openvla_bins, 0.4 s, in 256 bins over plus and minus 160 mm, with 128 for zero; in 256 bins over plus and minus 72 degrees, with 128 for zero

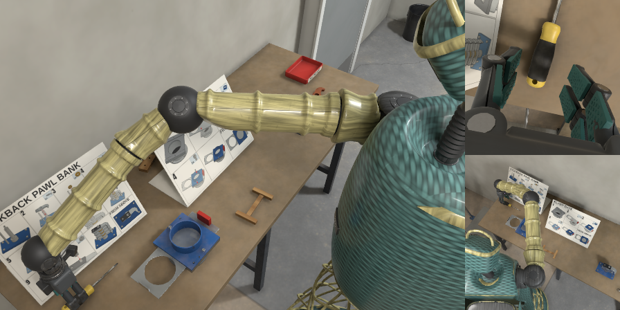R -458 391 1137, 1 68 74, 80 44 -41, 62. Base. Camera 2028, 0 -68 -74

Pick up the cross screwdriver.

128 133 134 128 128 128 140 128 128 128
